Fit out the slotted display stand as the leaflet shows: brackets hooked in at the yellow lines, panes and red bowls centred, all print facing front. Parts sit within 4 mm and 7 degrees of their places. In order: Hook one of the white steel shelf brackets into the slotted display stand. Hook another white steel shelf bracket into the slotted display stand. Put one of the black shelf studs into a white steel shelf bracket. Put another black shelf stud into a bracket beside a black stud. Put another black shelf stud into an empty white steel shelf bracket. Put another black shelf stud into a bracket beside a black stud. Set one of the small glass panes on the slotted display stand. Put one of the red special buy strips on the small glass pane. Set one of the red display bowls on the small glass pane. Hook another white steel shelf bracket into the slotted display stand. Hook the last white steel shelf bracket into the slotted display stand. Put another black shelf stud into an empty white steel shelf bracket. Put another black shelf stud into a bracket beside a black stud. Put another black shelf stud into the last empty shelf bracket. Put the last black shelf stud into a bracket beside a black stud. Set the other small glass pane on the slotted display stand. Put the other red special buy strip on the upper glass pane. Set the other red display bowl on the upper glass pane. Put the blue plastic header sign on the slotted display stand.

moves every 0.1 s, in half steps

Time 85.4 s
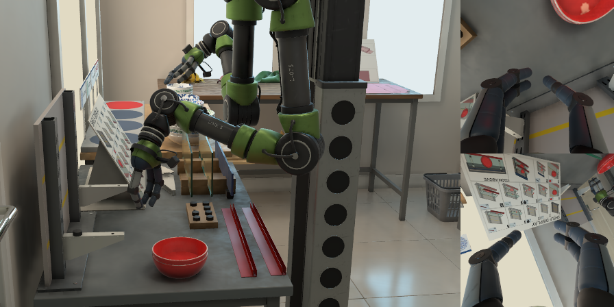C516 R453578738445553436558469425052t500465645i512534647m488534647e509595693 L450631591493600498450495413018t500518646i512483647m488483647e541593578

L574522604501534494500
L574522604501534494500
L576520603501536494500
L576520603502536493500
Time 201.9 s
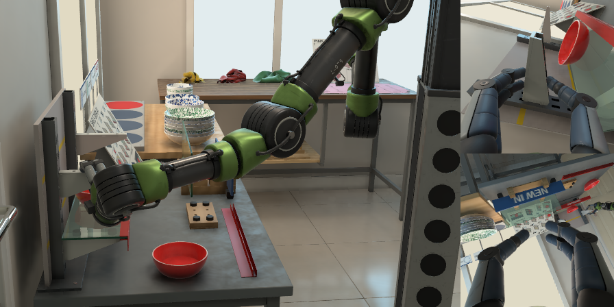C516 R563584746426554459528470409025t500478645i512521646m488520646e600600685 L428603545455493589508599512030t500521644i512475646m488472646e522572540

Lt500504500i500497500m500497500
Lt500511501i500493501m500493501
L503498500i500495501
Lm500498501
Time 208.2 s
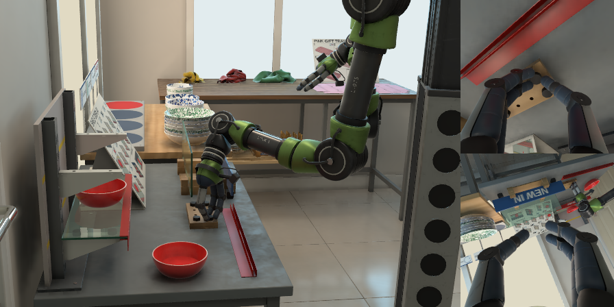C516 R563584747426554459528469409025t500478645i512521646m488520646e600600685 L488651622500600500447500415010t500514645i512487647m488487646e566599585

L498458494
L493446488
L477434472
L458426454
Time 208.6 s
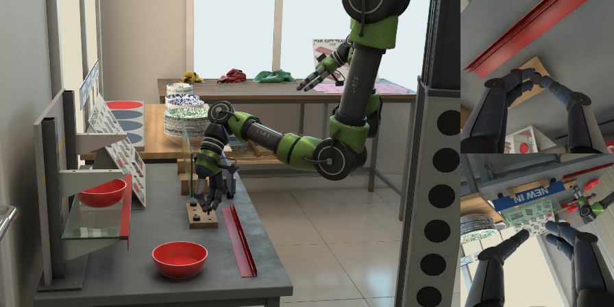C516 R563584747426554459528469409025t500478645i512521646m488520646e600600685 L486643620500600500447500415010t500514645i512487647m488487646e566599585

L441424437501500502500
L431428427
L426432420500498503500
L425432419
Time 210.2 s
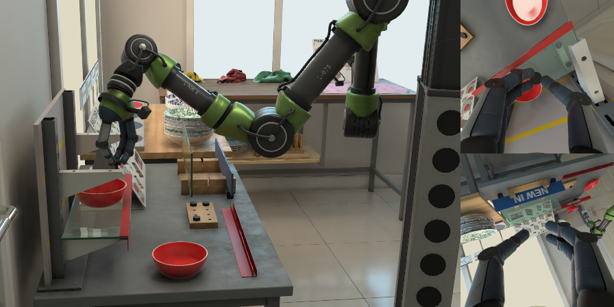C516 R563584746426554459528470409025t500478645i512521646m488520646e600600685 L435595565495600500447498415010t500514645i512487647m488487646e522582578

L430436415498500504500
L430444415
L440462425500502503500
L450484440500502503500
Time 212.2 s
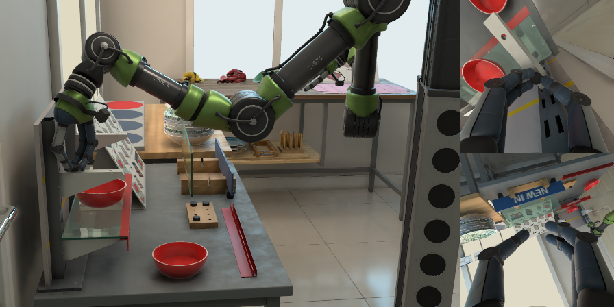C516 R563584746426554459528470409025t500478645i512521646m488520646e600600685 L418594545493600499447496416010t500514645i512487647m488487646e511572569

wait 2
Lt500497499i500503499m500502499
Lt500501500i500501500m500501500
Lt500502500i500498500m500499500
Lt500503500i500497500m500497500
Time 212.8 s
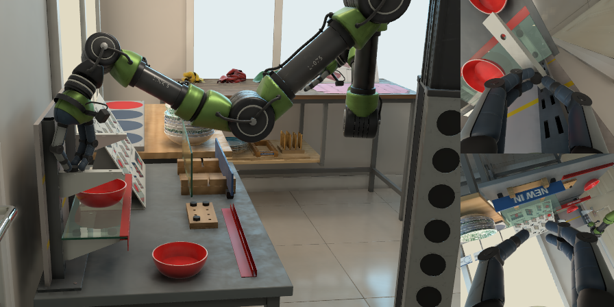C516 R563584746426554459528470409025t500478645i512521646m488520646e600600685 L418594545493600499447496416013t500516645i512487647m488486647e511572569

Li500497500m500497500
hold
Li500498500m500498500
hold
L503490500
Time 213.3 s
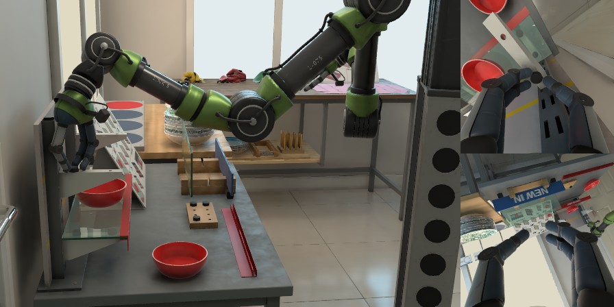C516 R563584746426554459528470409025t500478645i512521646m488520646e600600685 L418594545493600499447496416018t500518645i512483647m488483647e511572569

L506474501
L514464509
L527466523
L542482544
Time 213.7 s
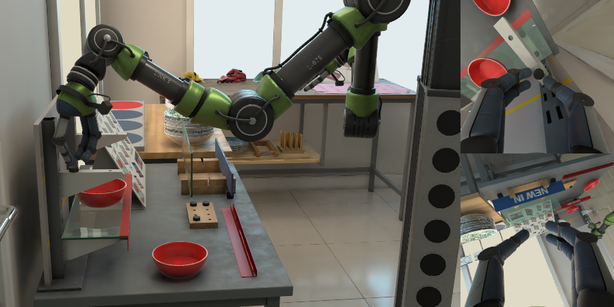C516 R563584746426554459528470409025t500478645i512521646m488520646e600600685 L420589547493600499447495415018t500518645i512483647m488483647e511572570

L556504566499502498500
L563526583
L568544589500502497500
L568556589500502497500
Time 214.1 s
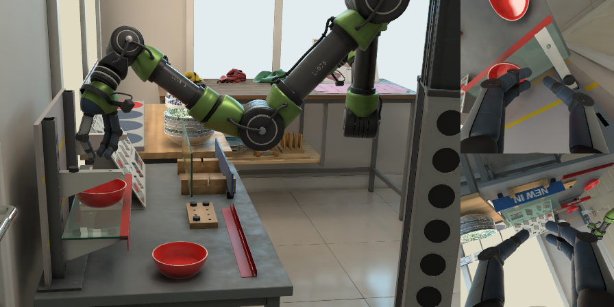C516 R563584746426554459528470409025t500478645i512521646m488520646e600600685 L430592560493600499446495416018t500518645i512483647m488483647e519579576

L569562586500502497500
L567566585501504494500
L567568585
L567568585
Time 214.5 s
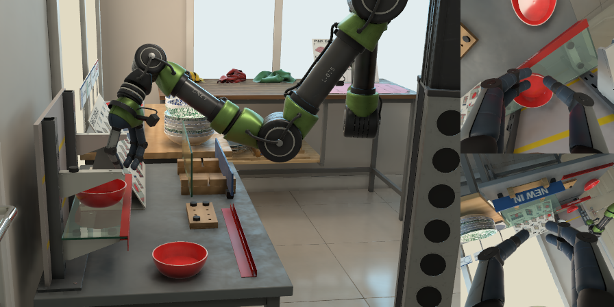C516 R563584746426554459528470409025t500478645i512521646m488520646e600600685 L442604575495600499444496417018t500518645i512483647m488483647e531587582

L569568583500502497500
L569568583500504497500
L568566582
L569568581502504496500
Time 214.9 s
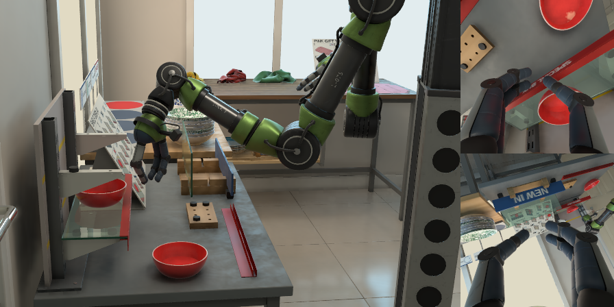C516 R563584747426554459528470409025t500478645i512521646m488520646e600600685 L454616590497600499443497418018t500518645i512483647m488483647e543593586

L569566581
L571568582502504496500
L571566582
L571568579500504497500
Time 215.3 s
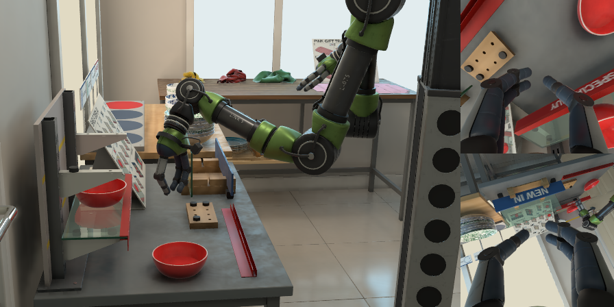C516 R563584747426554459528469409025t500478645i512521646m488520646e600600685 L466628605498600499441498419018t500518645i512483647m488483647e553596587

L570570578
L564570570502504499500
L553568558
L537562537
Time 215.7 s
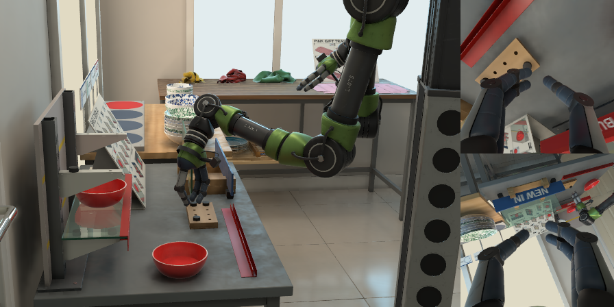C516 R563584747426554459528469409025t500478645i512521646m488520646e600600685 L477640618499600499440499420018t500518645i512483647m488483647e561598587

L520550520
L510534507
L506518501502500499500
hold
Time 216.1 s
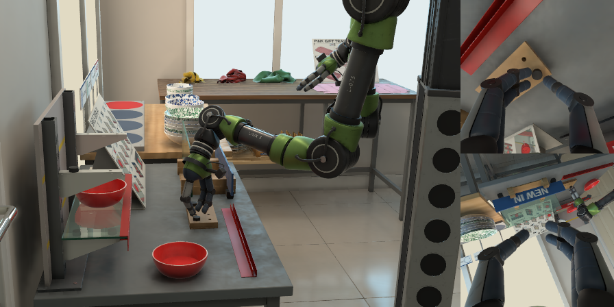C516 R563584747426554459528469409025t500478645i512521646m488520646e600600685 L479648621499600500439499420018t500518645i512483647m488483647e562598587

L500500497
hold
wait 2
L499508498
L498518497500502500500
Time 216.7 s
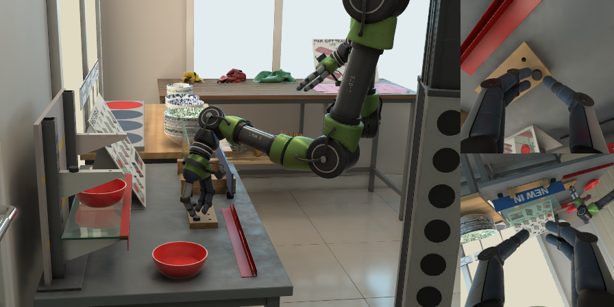C516 R563584747426554459528469409025t500478645i512521646m488520646e600600685 L479648621500600500439500420018t500518645i512483647m488483647e562598587

L498524497
L498520497
L499512498
hold
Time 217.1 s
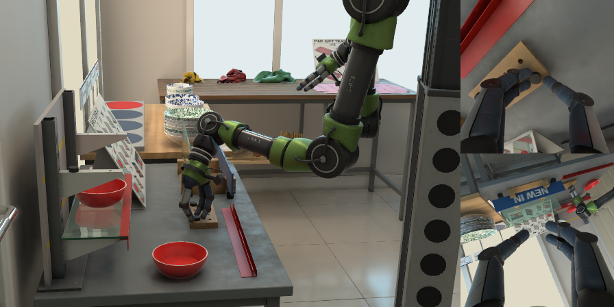C516 R563584747426554459528469409025t500478645i512521646m488520646e600600685 L479651620500600500439500421018t500518645i512483647m488483646e562598587

hold
Lt500497500i500504500m500504500
Lt500496500i500505500m500505500
Lt500496500
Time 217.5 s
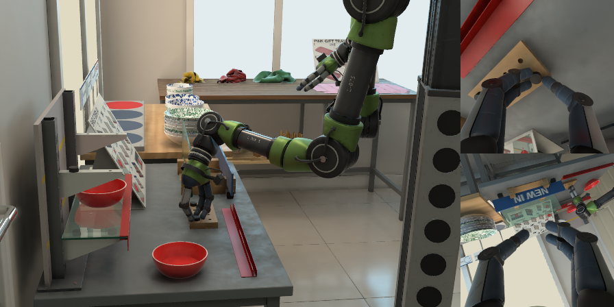C516 R563584747426554459528469409025t500478645i512521646m488520646e600600685 L478651620500600500439500421014t500516645i512485647m488485647e562598587

Lt500496500i500505500m500505500
Lt500501500i500499500m500502500
L503504498t500497499i500503499m500502499
Lt500495498i500504498m500503498
hold
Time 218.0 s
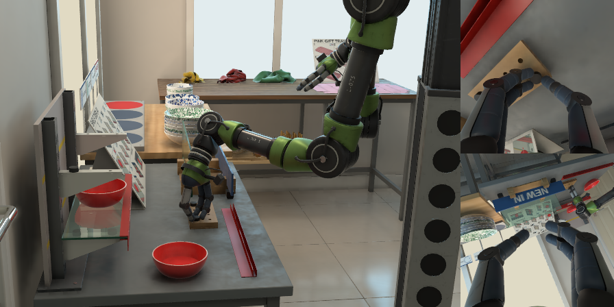C516 R563584747426554459528469409025t500478645i512521646m488520646e600600685 L478651620500600500439500421011t500515645i512486646m488487646e562598587

Lm500503499
Li500504499
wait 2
L503490498
L503474498
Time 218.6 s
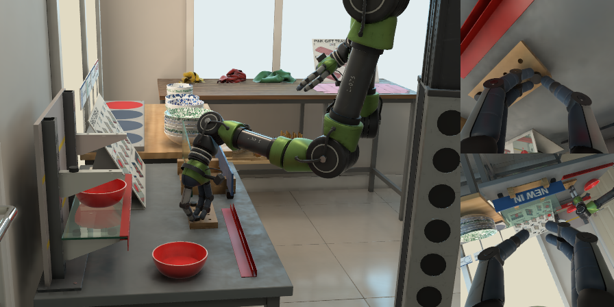C516 R563584747426554459528469409025t500478645i512521646m488520646e600600685 L479651620500600500439500421011t500515645i512486646m488487646e562598587

L498456494
L491442484
L477428462
L462418441499498498500
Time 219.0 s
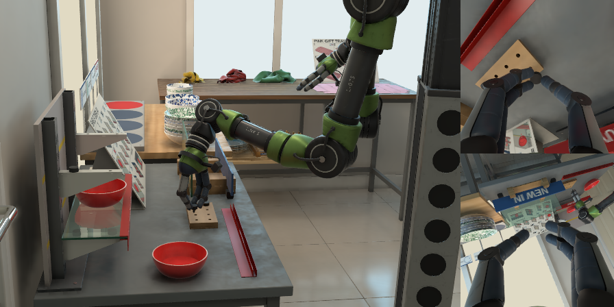C516 R563584747426554459528469409025t500478645i512521646m488520646e600600685 L476640616500600500439500421011t500515645i512486646m488487646e561598587

L451414424
L446414413
L445418409
L444418407500500500500
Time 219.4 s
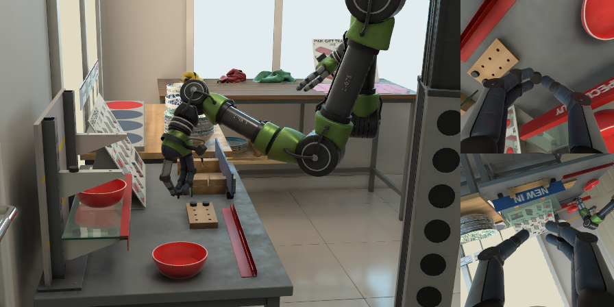C516 R563584747426554459528469409025t500478645i512521646m488520646e600600685 L466626602501600500439500420011t500515645i512486646m488487646e555597586

L446420406
L446418406
L446418406
L446418406
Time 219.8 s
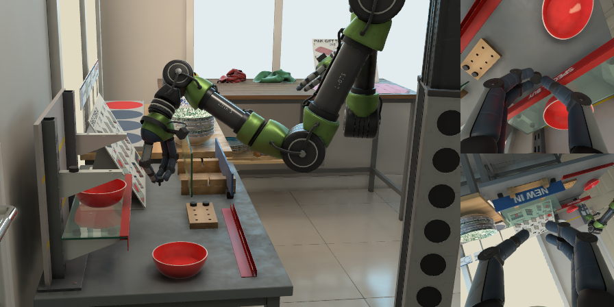C516 R563584747426554459528469409025t500478645i512521646m488520646e600600685 L457611585501600500439501420011t500515645i512486646m488487646e544594584

L447418405
L447420405
L447418405
L450420405
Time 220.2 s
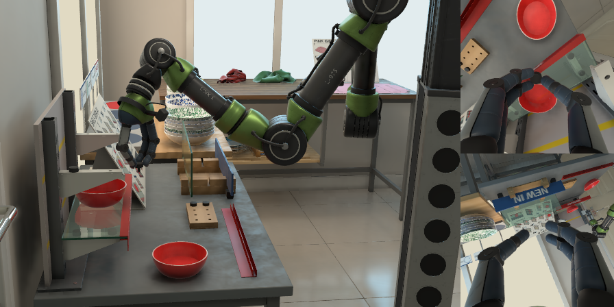C516 R563584746426554459528470409025t500478645i512521646m488520646e600600685 L447597569501600500439501421011t500515645i512486646m488487646e532588580

L450420402
L452428404
L456446410500500503500
L467472425
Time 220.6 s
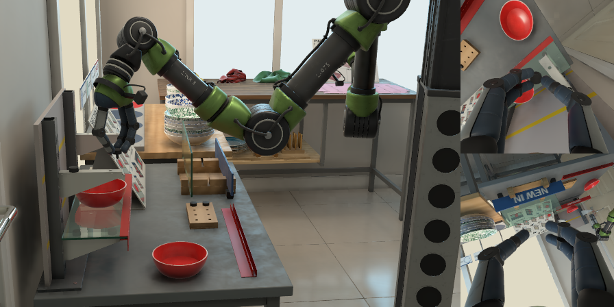C516 R563584746426554459528470409025t500478645i512521646m488520646e600600685 L438586552501600500439501420011t500515645i512486646m488487646e520580573

L480500450
L491518474
L498518491
hold
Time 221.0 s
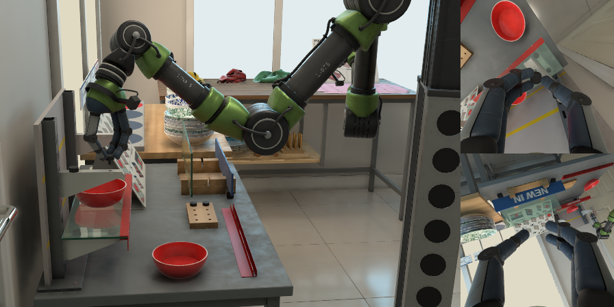C516 R563584746426554459528470409025t500478645i512521646m488520646e600600685 L436588547500600500439500421011t500515645i512486646m488487646e519579570

hold
hold
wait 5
L501508502500502500500
L502516503
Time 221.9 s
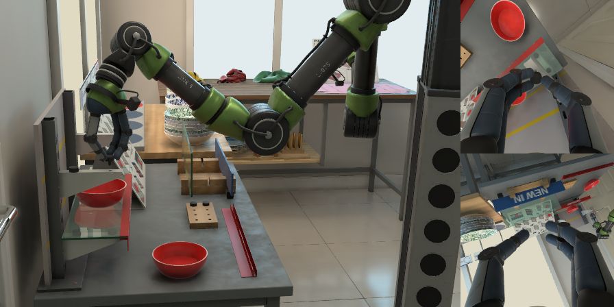C516 R563584746426554459528470409025t500478645i512521646m488520646e600600685 L436589547500600500439500421011t500515645i512486646m488487646e519579570

L504520502
L503518500500500500500
L502516499
L502516499
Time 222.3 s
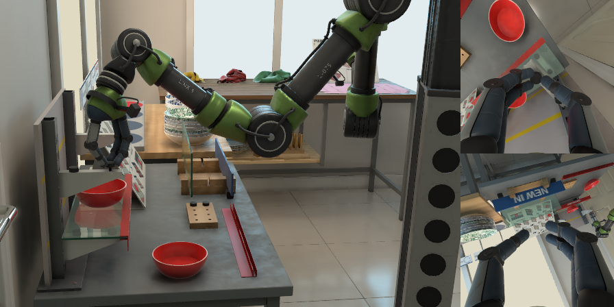C516 R563584746426554459528470409025t500478645i512521646m488520646e600600685 L436592548500600500439500421011t500515645i512486646m488487646e521581570

hold
hold
hold
hold
Lt500498499i500502499m500502499
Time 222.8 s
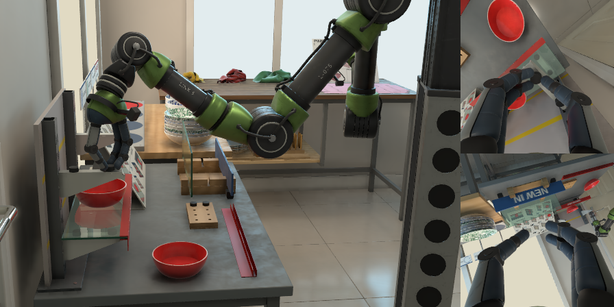C516 R563584746426554459528470409025t500478645i512521646m488520646e600600685 L436594548500600500439500421011t500515645i512486646m488487646e521581570

Lt500500501i500501500m500501500
Lt500502500i500498500m500498500
Lt500503500i500497500m500497500
Lm500497500
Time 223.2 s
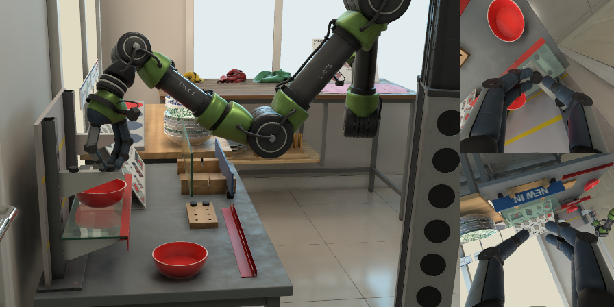C516 R563584746426554459528470409025t500478645i512521646m488520646e600600685 L436594548500600500439500421015t500517645i512484647m488485646e521581570

Li500498500m500497500
L503490500
L504474502m500499500
L507464512
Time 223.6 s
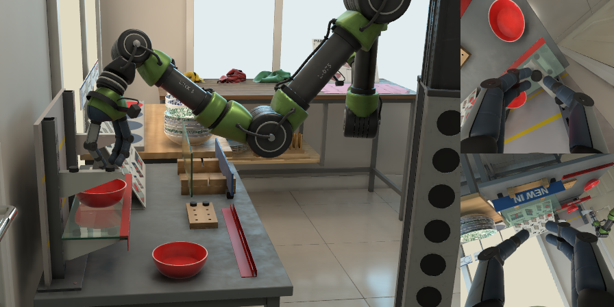C516 R563584746426554459528470409025t500478645i512521646m488520646e600600685 L436591548500600500439500421018t500518645i512483647m488483646e521581570

L514464529500498500500
L525480554
L535502578
L544524597499498498500
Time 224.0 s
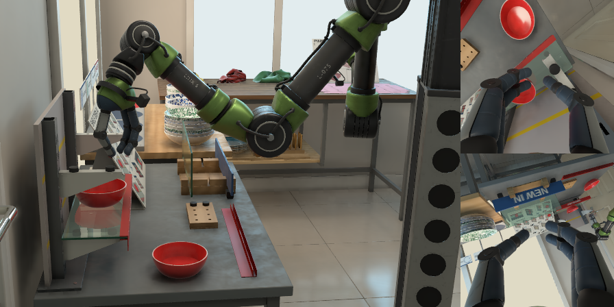C516 R563584746426554459528470409025t500478645i512521646m488520646e600600685 L441589558500600500440500420018t500518645i512483647m488483646e522581574

L549542603499496498500
L550550605500496497500
L550556605502496499500
L549558603
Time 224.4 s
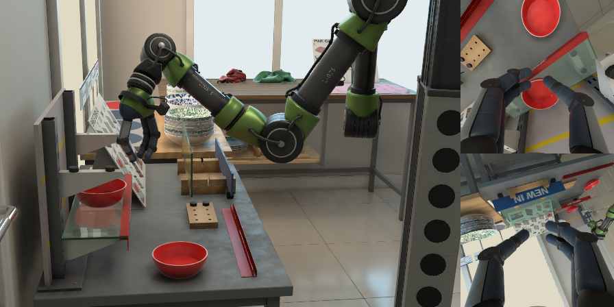C516 R563584746426554459528470409025t500478645i512521646m488520646e600600685 L449598577501600499441500419018t500518645i512483647m488483646e530587582

L550560602502496499500
L550560602
L550560602
L550560602500498500500
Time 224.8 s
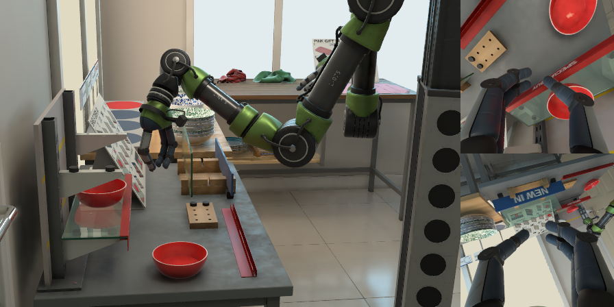C516 R563584747426554459528470409025t500478645i512521646m488520646e600600685 L457609595501600499443500418018t500518645i512483647m488483646e540591587

L549560600
L552560601502498499500
L552560601502498499500
L554560600502498499500
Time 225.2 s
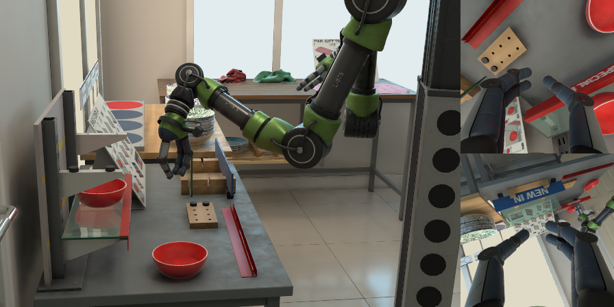C516 R563584747426554459528470409025t500478645i512521646m488520646e600600685 L466620613501600499444500417018t500518645i512483647m488483646e547594591

L552558598
L552560598500498500500
L554560600501496502500
L555562598
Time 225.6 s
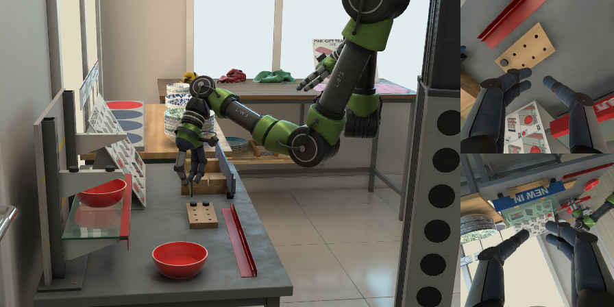C516 R563584747426554459528469409025t500478645i512521646m488520646e600600685 L475630631501600499445499416018t500518645i512483647m488483646e551594596

L556562596
L550564585
L542564571
L530558547
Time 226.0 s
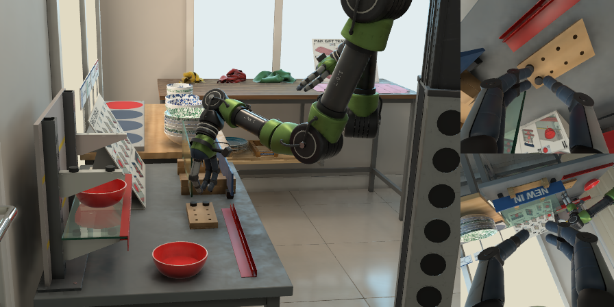C516 R563584747426554459528469409025t500478645i512521646m488520646e600600685 L483642646500600499446499416018t500518645i512483647m488483646e554594600

L517548527
L507534510
hold
hold
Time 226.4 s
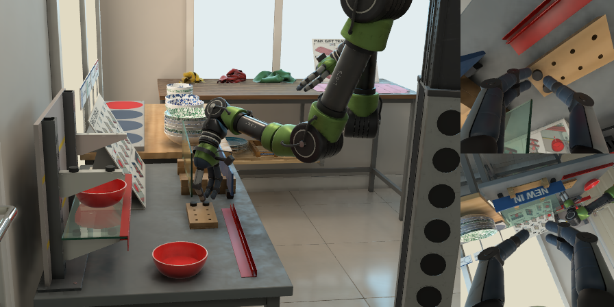C516 R563584747426554459528469409025t500478645i512521646m488520646e600600685 L485648649501600499445500416018t500518645i512483647m488483646e554594601

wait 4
L500498497
hold
hold
L499510496501498502500
L496518495501496502500
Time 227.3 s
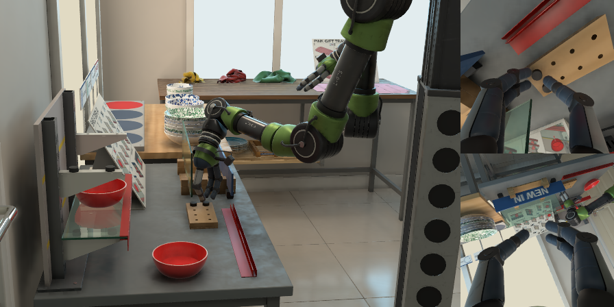C516 R563584747426554459528469409025t500478645i512521646m488520646e600600685 L484648648500600500446500416018t500518645i512483647m488483646e554594601

L498524494
L498520497
L500512497
hold
